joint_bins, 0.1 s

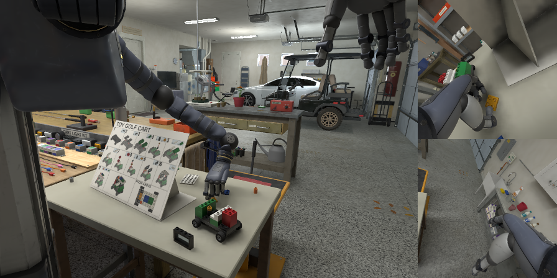R joints -2 116 12 130 87 -55 53, 442 -316 484, 0 0 -100, 100 0 0, 96, tips 15 -12 123, 21 106 124, 4 106 125, -13 107 122, -28 104 102. L joints 48 26 -84 57 101 -75 -120, 433 159 16, 0 1 -100, 78 63 0, 19, tips 17 -23 106, 17 -70 108, 6 -44 74, -10 -40 66, -22 -39 59. Torso joints 926. Base. Camera 83 -595 458, 39 89 -25, 92 -40 1

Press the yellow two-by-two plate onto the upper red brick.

128 128 128 128 128 128 128 255 128 128 128 128 128 128 128 128 128 128 128 128 128 128 128 127 128 128 128 128 128 127 50 128 128 128 128 128 128 128 128 128 128 128 128 128 128 128 128 128 128 128
